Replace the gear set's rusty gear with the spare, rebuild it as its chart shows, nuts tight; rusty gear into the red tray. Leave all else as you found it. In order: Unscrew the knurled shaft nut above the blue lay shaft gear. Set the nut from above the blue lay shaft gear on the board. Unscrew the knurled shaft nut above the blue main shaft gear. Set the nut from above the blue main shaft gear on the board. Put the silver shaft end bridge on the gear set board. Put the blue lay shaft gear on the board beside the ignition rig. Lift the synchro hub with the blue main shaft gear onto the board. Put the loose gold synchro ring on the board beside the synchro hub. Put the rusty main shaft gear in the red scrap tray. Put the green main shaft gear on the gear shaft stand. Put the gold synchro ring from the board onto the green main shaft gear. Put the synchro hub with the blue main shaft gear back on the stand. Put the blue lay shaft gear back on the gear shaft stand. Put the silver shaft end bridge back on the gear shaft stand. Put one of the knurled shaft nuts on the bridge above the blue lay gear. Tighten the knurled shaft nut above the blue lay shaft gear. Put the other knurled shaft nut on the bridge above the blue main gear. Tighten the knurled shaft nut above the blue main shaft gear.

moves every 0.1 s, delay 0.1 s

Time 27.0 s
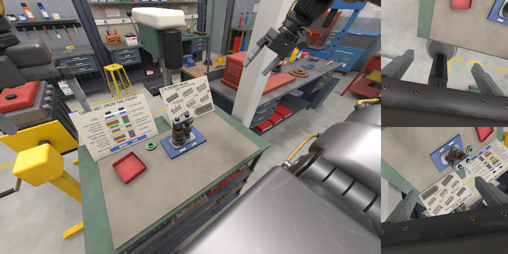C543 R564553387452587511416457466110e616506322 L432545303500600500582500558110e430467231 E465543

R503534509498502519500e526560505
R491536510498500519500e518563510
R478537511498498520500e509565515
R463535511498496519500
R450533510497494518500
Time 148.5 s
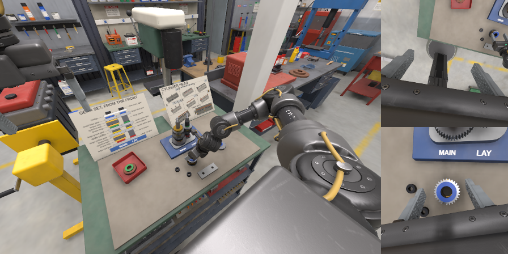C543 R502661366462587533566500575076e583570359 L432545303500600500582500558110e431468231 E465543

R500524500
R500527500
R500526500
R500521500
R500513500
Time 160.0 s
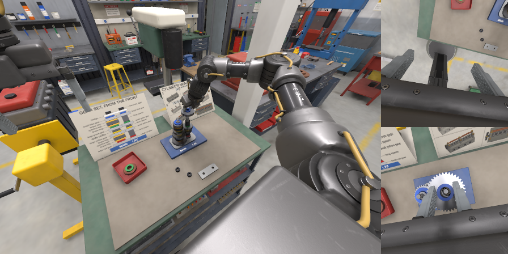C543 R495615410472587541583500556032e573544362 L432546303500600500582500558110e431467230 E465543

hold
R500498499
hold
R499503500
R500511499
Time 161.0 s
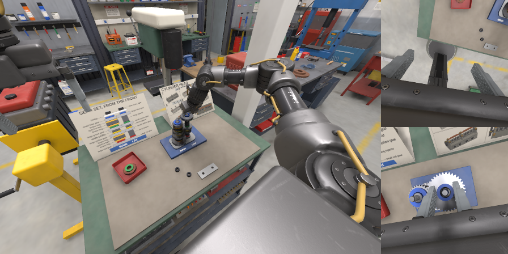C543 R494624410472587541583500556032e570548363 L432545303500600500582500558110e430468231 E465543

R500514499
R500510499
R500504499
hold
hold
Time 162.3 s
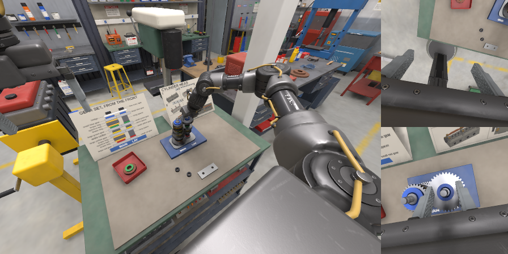C543 R495630410472587542583500556042e570552364 L432545303500600500582500558110e431468231 E465543

R516485476
R521483466500499500500e527488492
R525489458498495499500
R526502454496488497518
R525521450493475493500
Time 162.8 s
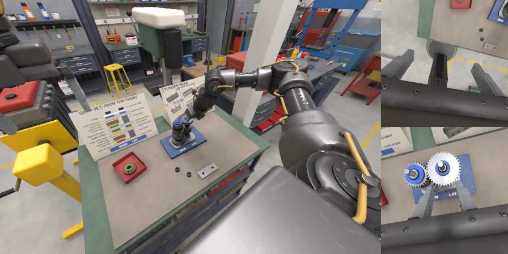C543 R503624397471587541582500558042e581548361 L432545303500600500582500558110e431468231 E465543

R524538446491462490500
R523546444491452487500
R524548443492447484500e500510500
R525546443495445482500
R525547444498445481500
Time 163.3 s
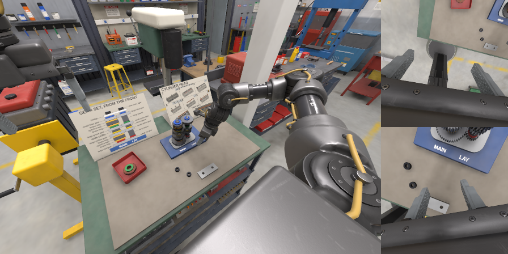C543 R515641370472596510529498596060e591554357 L432545303500600500582500558110e430468231 E465543

R521549453501450483500
R517550465503457485500
R510542481503470490500e469521508
R505532493502481494500e477515505
R501517499501491498500
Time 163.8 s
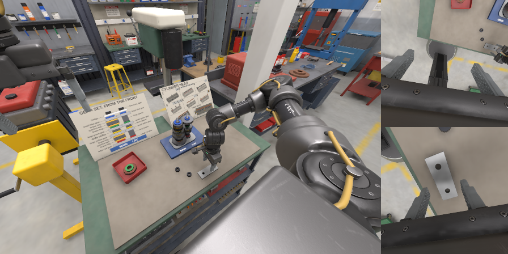C543 R525665350498600499451500587060e577563362 L432545303500600500582500558110e431468231 E465543

hold
R500500500
hold
hold
hold
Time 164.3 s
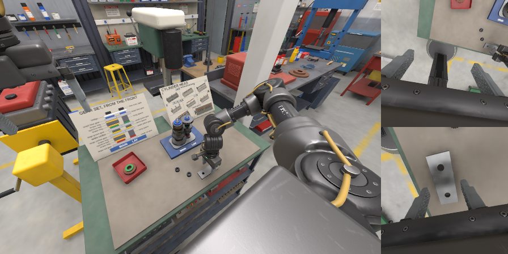C543 R525670350500600500444500583060e574565362 L432546303500600500582500558110e430468231 E465543

hold
hold
hold
R500507500
R500515500
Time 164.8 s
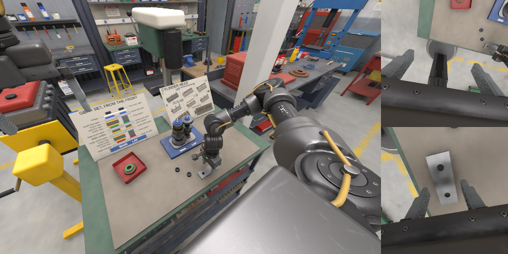C543 R525670350500600500444500583060e575565362 L432546303500600500582500558110e430468231 E465543

R500519500
R500517501
R500512500
R500506500500500500460
R500502499500500500460
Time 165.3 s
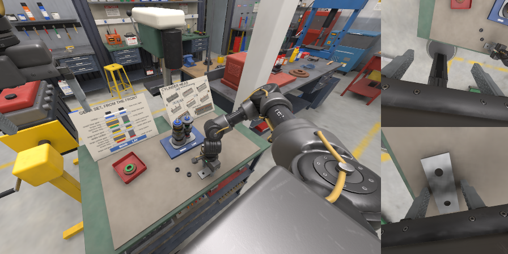C543 R525678350500600500444500583060e573570362 L432546303500600500582500558110e430468231 E465543

R500500499500500500460
R500500500500500500460
R500498500500500500490
R500489500500500500490
R499478501500500500490
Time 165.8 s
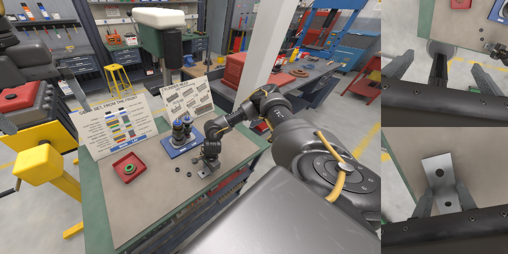C543 R526677350500600500444500583043e573571362 L432546303500600500582500558110e430468231 E465543

R497462503
R495449507
R489441516e500461503
R482440525e494460503
R478441531e490460503
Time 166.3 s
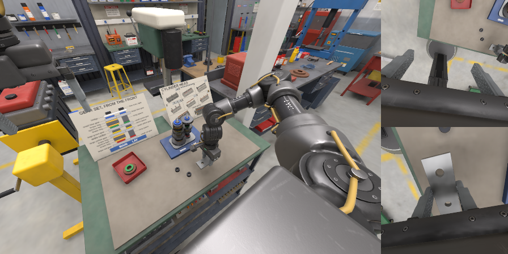C543 R522655355499600500444500583043e575558363 L432545303500600500582500558110e430468231 E465543

R478442533e487462501
R478442533e483456499
R478444533e480458498
R475450536e473459497
R472460541e465469498
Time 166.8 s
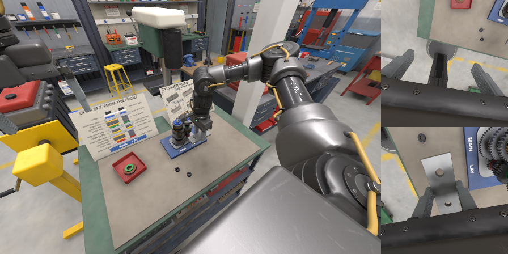C543 R511626371500600499444501583043e569538362 L432546303500600500582500558110e431468231 E465543

R467477549e455483500
R464493553e448496501
R465503553
R468506548
R476505535
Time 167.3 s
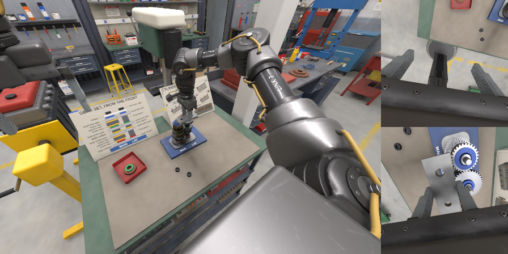C543 R495618396500600499444501583043e546530362 L432546303500600500582500558110e431467231 E465543

R485504522502500500500
R494502510
hold
R501500500
hold
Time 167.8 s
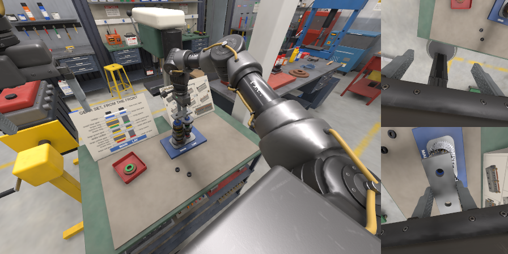C543 R489620404500600500444500583043e531534361 L432545303500600500582500558110e431468231 E465543

hold
hold
hold
R500500498
hold
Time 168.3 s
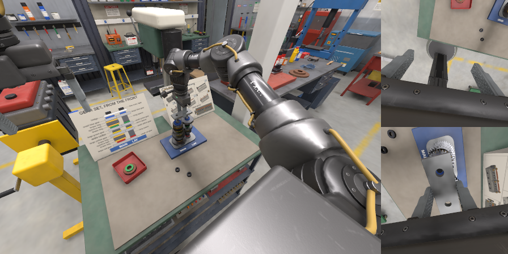C543 R489620404500600500444500583043e531534361 L432546303500600500582500558110e431468231 E465543

hold
hold
hold
R500504500
R501508500500501500500
R501513500
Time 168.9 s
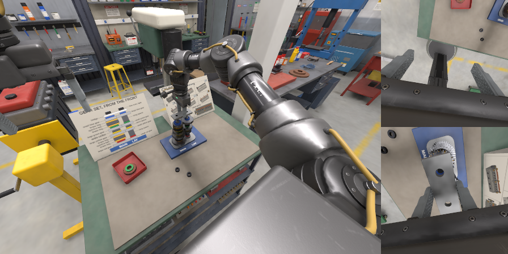C543 R489621404500600500444500583043e531534361 L432546303500600500582500558110e431468231 E465543

R500515500
R500517500
R500514500
R500508499
R500502499
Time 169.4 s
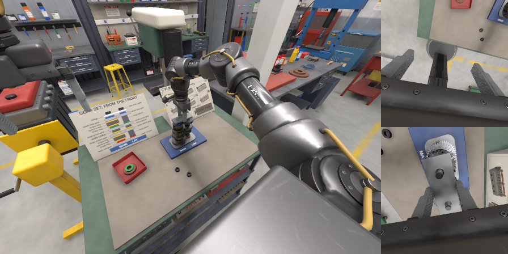C543 R489628404500600500445500583043e531539362 L432546303500600500582500558110e430468231 E465543

hold
hold
hold
R500501500500500500515
hold
hold
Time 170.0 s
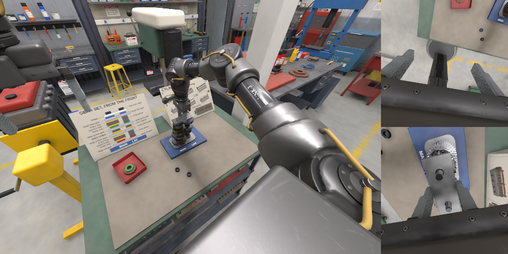C543 R489629404500600500445500583048e531540362 L432546303500600500582500558110e430468231 E465543

hold
R500494500
R500484499
R501474498500502500500
R502468495500505500500
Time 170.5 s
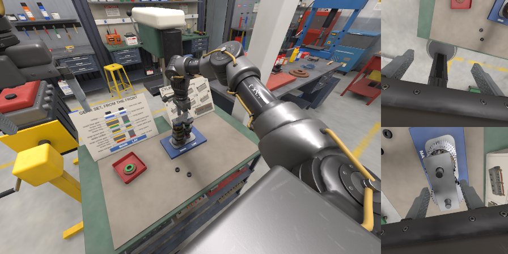C543 R489625404500600500445500584058e531538362 L432546303500600500582500558110e431468231 E465543

R508472487500508500500
R515483476500509500500
R525496464499511500500
R532504453499514500500
R530510448500516500500e549497500
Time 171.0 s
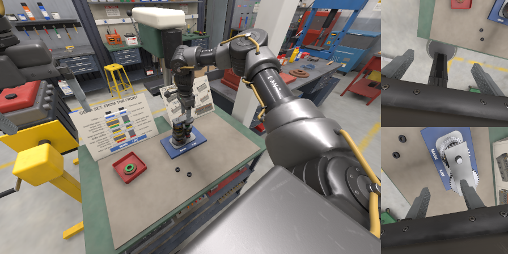C543 R496616393500600500459500591058e544530362 L432546303500600500582500558110e431468231 E465543

R520519448500518500500e533500499
R503529452499519500484e510511502
R486540459499519500500
R473548464499519500500
R469551467499519500500
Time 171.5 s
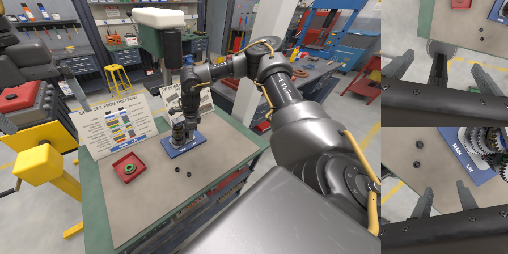C543 R499630370500600501490499599042e556535364 L432545303500600500582500558110e430468231 E465543

R469552467499518500500
R470551467500517500500
R473550470500515500500
R479551476500513501500
R487547485500510501500e479533495
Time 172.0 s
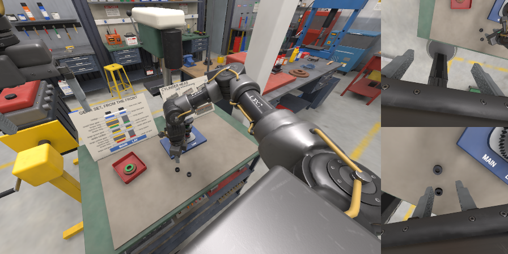C543 R485656353501600500520500598042e537554365 L432545303500600500582500558110e431468231 E465543

R495536494500507500500e489524496
R499522500500504500500e497514498
R501510500
R501501500501500501500
hold
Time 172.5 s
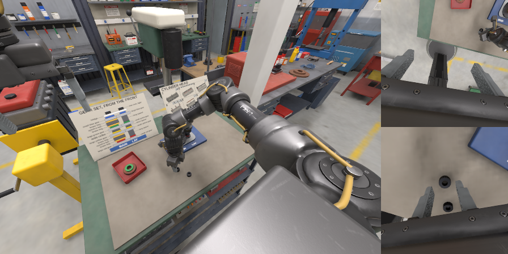C543 R483670351500600499528500596042e531565362 L432545303500600500582500558110e431467231 E465543

hold
hold
hold
R500500501
hold
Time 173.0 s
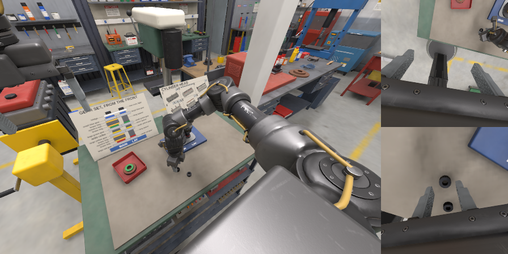C543 R483669351500600500528500596042e531565363 L432545303500600500582500558110e431467231 E465543

hold
hold
R500507500
R500514501
R500519500
R500517500
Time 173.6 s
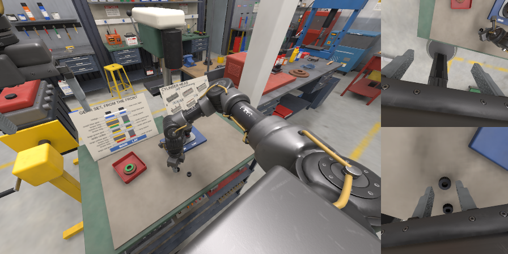C543 R483672351500600500528500596042e531567363 L432545303500600500582500558110e431468231 E465543

R500512500
R500506500500500500460
R500502500500500500460
R500500500500500500460
R500499500500500500462
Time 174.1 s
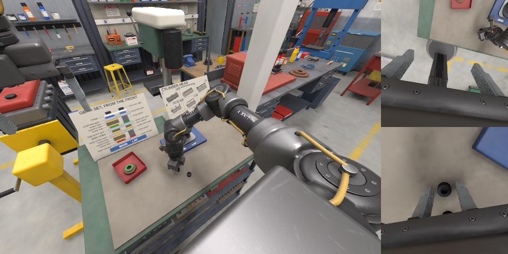C543 R483677351500600500528500596038e530571362 L432545303500600500582500558110e431468231 E465543

hold
hold
R500498500
R500489500500499500500
R500476500500497500500
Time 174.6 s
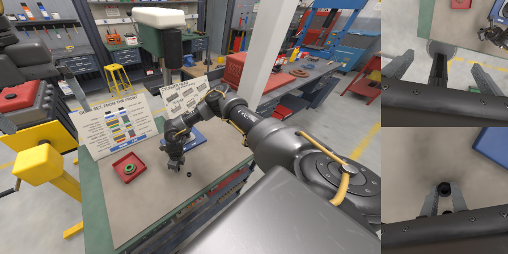C543 R483677351500600500528500596024e530570362 L432545303500600500582500558110e431467231 E465543

R500459502500491500500
R500445505500485500500
R500435512500480500500
R500431517500476499500e509445501
R500431520500474499500e510444498
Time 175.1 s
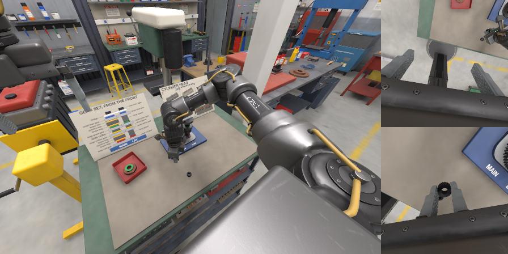C543 R483652355499600500505500600024e534555364 L432545303500600500582500558110e431468231 E465543

R500431522500472499500
R501436525499471499500
R503443530499470500500
R509460540500470500500
R514479551500471500500
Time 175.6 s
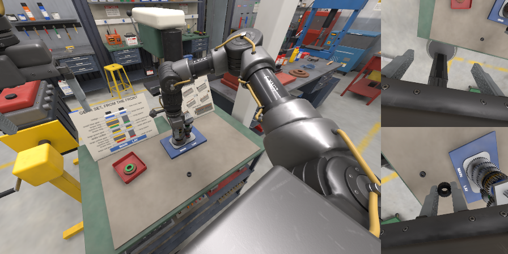C543 R483620368499600500456500590024e540530362 L432545303500600500582500558110e431468231 E465543

R518495561500472499500
R520503567500474500500
R520506565501477500500
R518506558501481500500
R513504543501487500500
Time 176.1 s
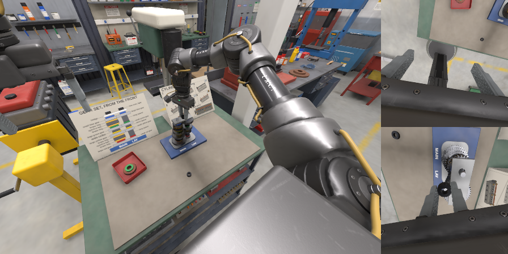C543 R492619398500600499422501562024e539528361 L432545303500600500582500558110e430468231 E465543

R508503528501492500500
R504501513
R501500505501498500500
R500500500
hold
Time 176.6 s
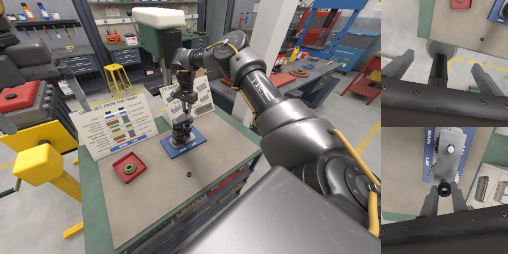C543 R496619409500600500415500553024e533532361 L432545303500600500582500558110e431468231 E465543

hold
hold
hold
R500500499
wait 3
R500505499
R500510499
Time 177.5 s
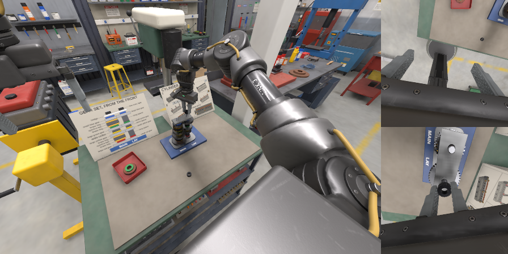C543 R496620409500600500415500553024e533532361 L432545303500600500582500558110e430468231 E465543

R500513499
R500511500
R500507500
hold
hold
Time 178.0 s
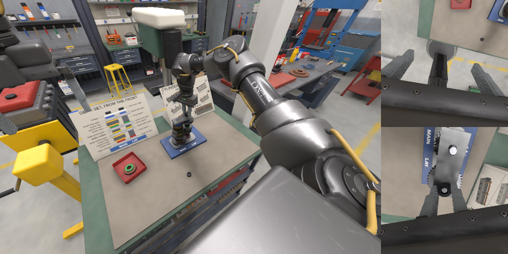C543 R496624409500600500415500553024e534535362 L432545303500600500582500558110e430468231 E465543

hold
R500502500500525500500
R500502500500550500500
R500502500500563500500
R500502500500564500500
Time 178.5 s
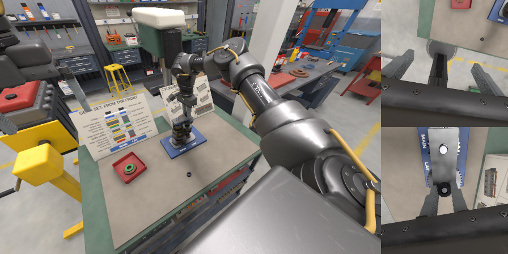C543 R496624409500600500437500577024e534537362 L432545303500600500582500558110e430468231 E465543

R500502500500565500500
R500502500500565500500e499507501
R500502500500565500500
R500502499500565500500e499501500
R500501499500565500500e499499500
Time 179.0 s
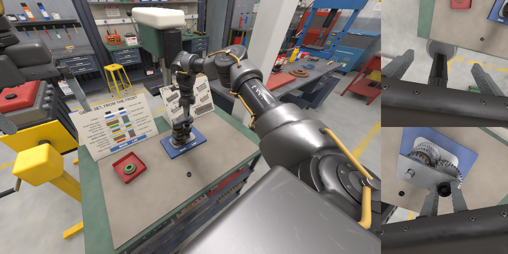C543 R496624409500600500542500591024e534541363 L432545303500600500582500558110e430468231 E465543

R500501499500564500500e499499500
R500501499500564500500e499500500
R500501499500565500500
R500501499500565500500e499501500
R500501499500565500500e500499500
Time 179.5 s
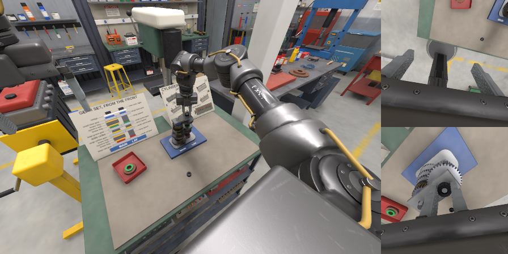C543 R496624409500600500600500502024e534541363 L432545303500600500582500558110e431467231 E465543

R499501499500565500500e500499500
R499501499500564500500e500501500
R499501499500565500500e500501500
R499501499500564500500e500500500
R499501499500564500500e502502501
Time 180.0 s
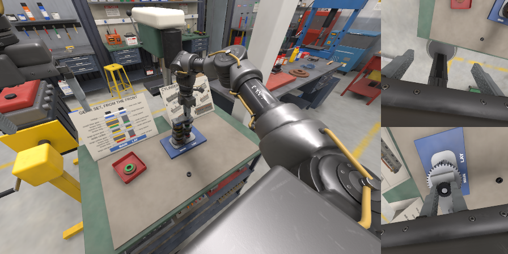C543 R496624409500600500545500411024e534541363 L432545303500600500582500558110e430467231 E465543

R499501500500564500500e500500500
R499501500500564500500
R499501500500564500500e501501500
R499501500500564500500e502498500
R499501500500564500500e501498500
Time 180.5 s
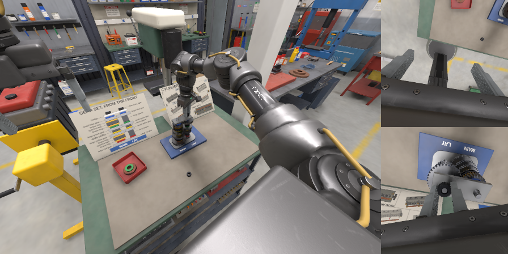C543 R496625409500600500439500421024e534542363 L432545303500600500582500558110e430468231 E465543

R499501500500563500500e500501500
R499501500500560500510
R499501500500539500500
hold
R500500500500503500500
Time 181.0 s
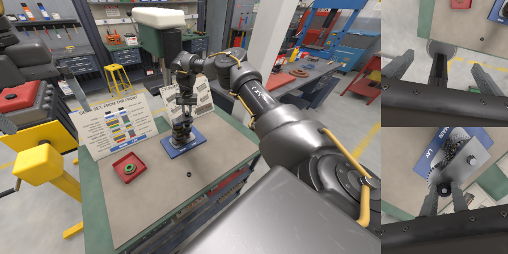C543 R495625409500600500400500509033e534542363 L432545303500600500582500558110e430468231 E465543

R500499500500496500500
R500499500500475500500
R500499500500452500500
R500499500500439500500e501487498
R500500499500437500500
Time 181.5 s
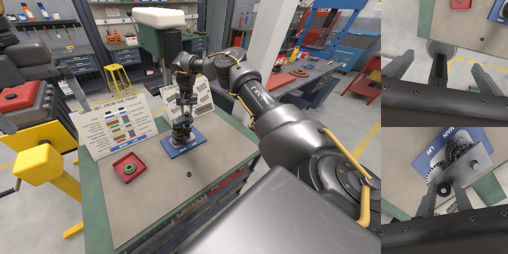C543 R495625409500600500402500478034e534541363 L432545303500600500582500558110e430468231 E465543

R500500499500436500500
R500500500500436500500e501496499
R500499500500437500500
R501500500500437500500e501500500
R500500500500436500500e501500500
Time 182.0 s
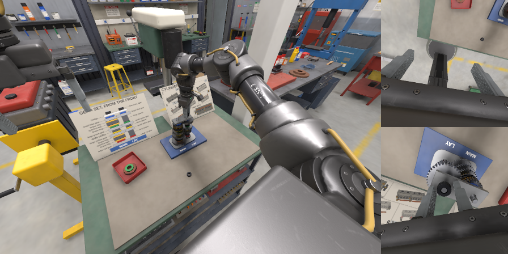C543 R496625409500600500476500403034e534537362 L432545303500600500582500558110e431468231 E465543

R500500500500436500500e501503501
R500500500500436500500
R500500500500437500500e501500500
R500499499500436500500e500501500
R500499499500437500500
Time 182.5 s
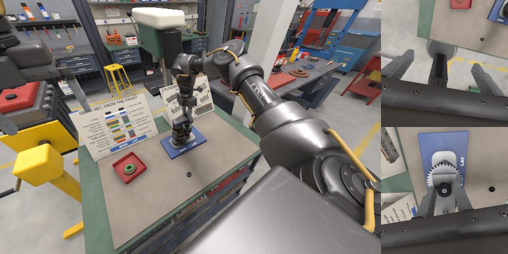C543 R496625409500600500577500437034e534537362 L432546303500600500582500558110e430468231 E465543

R500499500500436500500e500499500
R500500500500436500500e500503501
R500500500500436500500e501504501
R500500500500436500500
R500500500500437500500e501500500
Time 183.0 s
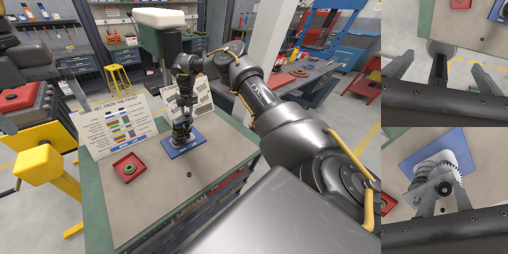C543 R496625409500600500591500542034e534538362 L432546303500600500582500558110e430468231 E465543

R500499499500436500500
R500500499500436500500e501500500
R500499500500436500500e500500500
R500500500500436500500e500503501
R500500500500436500500
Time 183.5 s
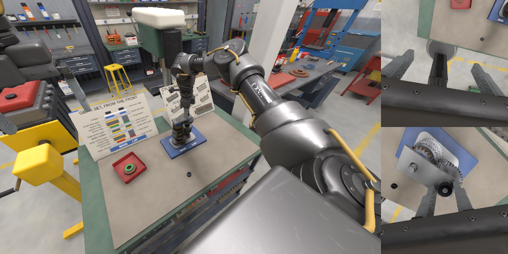C543 R496625409500600500502500600034e534537362 L432545303500600500582500558110e430468231 E465543

R500500500499437500500
R500499500499441500500
R499499499500461500500
R500500499
hold
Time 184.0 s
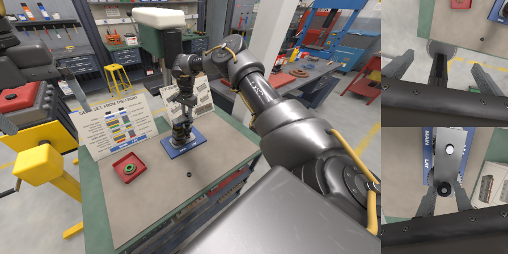C543 R496625409500600500417500556034e533534361 L432546303500600500582500558110e430468231 E465543

hold
hold
hold
R500499500500500500466
hold
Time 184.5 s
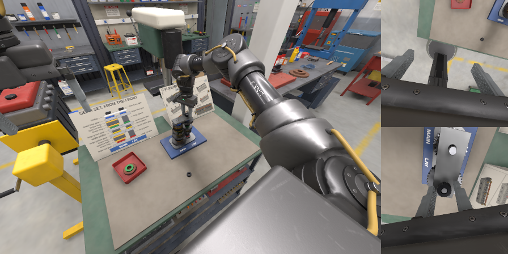C543 R496625409500600500416500554034e533534361 L432546303500600500582500558110e430468231 E465543

hold
R500500499
hold
hold
R500500500500504500500
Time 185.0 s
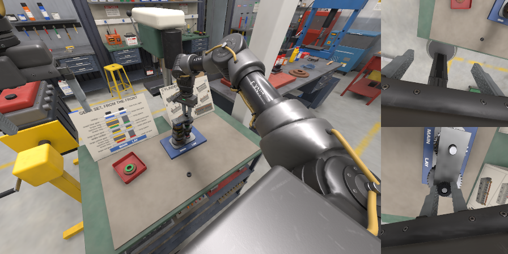C543 R496625409500600500416500554024e533533361 L432546303500600500582500558110e430468231 E465543

R500500500500525500500
R500500500500548500500
R500500500500561500500
R499500500500563500500
R499500500500564500500
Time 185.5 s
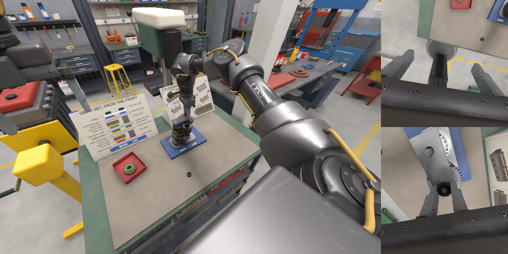C543 R496625409500600500467500594024e533537362 L432546303500600500582500558110e430468231 E465543

R500500500500563500500
R500500500500563500500
R500500500500564500500e503504501
R500500500500564500500e502499500
R500500500500564500500e500499500
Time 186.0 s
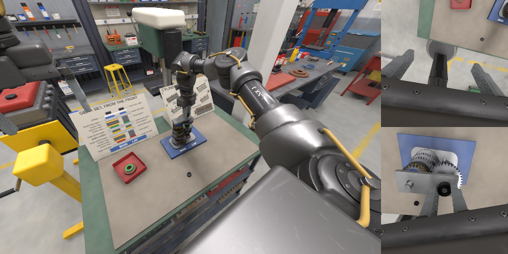C543 R496625409500600500570500571024e534542363 L432546303500600500582500558110e430468231 E465543

R500500500500564500500e500500500
R500500500500564500500e500499500
R500500500500564499500e498498499
R500500500500563499500e499498499
R500500500500564500500
